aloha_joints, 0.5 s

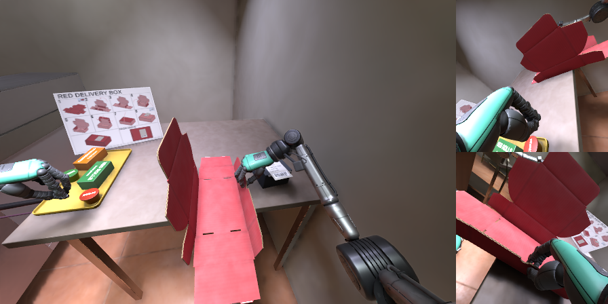R joints 43 24 -11 87 75 -97 -60, 533 -163 878, 2 18 -98, 11 98 18, 0, tips 15 48 121, 23 60 125, 5 61 124, -10 42 58, -22 41 52. L joints 24 58 7 91 107 -81 -57, 502 360 955, 17 -30 -94, -47 81 -34, 0, tips 15 -40 123, 23 -48 125, 6 -48 125, -10 -41 60, -22 -41 55. Torso joints 218. Base. Head -10 26. Camera 160 -16 1286, 81 -16 -57, -18 -98 3
[0.417, 1.018, 0.120, 1.594, 1.860, -1.407, -0.991, 0.00, 0.015, -0.040, 0.123, 0.023, -0.048, 0.125, 0.006, -0.048, 0.125, -0.010, -0.041, 0.060, -0.022, -0.041, 0.055, 0.751, 0.425, -0.186, 1.516, 1.306, -1.697, -1.055, 0.00, 0.015, 0.048, 0.121, 0.023, 0.060, 0.125, 0.005, 0.061, 0.124, -0.010, 0.042, 0.058, -0.022, 0.041, 0.052, 0.218, 0.000, 0.000, 0.000, -0.178, 0.448]

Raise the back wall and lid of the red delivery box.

[0.416, 1.018, 0.120, 1.594, 1.860, -1.407, -0.991, 0.00, 0.015, -0.042, 0.122, 0.023, -0.049, 0.125, 0.006, -0.048, 0.125, -0.010, -0.041, 0.060, -0.021, -0.041, 0.054, 0.644, 0.365, -0.226, 1.752, 1.100, -1.524, -0.703, 0.00, 0.020, 0.077, 0.103, 0.020, 0.041, 0.117, 0.005, 0.046, 0.116, -0.010, 0.043, 0.056, -0.022, 0.042, 0.051, 0.219, 0.000, 0.000, 0.000, -0.175, 0.450]
